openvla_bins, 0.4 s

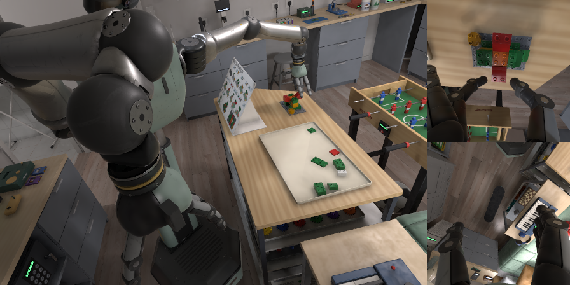R -58 156 391, 17 78 60, 71 -52 47, 126, tips 0 -75 145, 23 74 147, 0 74 147, -23 74 147. L 471 -298 1455, 18 78 59, -15 -57 80, 40, tips 0 30 145, 23 -102 129, 0 -28 147, -23 -102 130. Base. Camera 1631, -17 -78 -60

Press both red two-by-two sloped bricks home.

128 128 128 128 128 128 255 128 128 128 128 128 128 128 128 128 128 128 128 122 129 127 141 189 175 62 128 124 127 128 129 128 128 134 127 128 127 128 128 128 128
